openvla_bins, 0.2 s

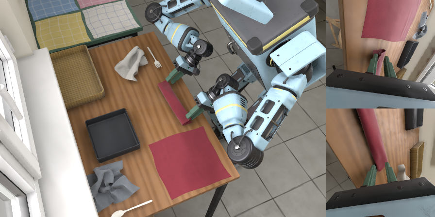R 36 -133 1439, -66 62 42, -65 -19 -74, 26. L 118 33 1327, -66 62 41, -64 -20 -74, 19. Base. Camera 1148, 0 -56 -83

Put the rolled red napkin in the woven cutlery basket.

128 127 120 137 146 113 72 128 129 113 136 150 117 48 128 128 128
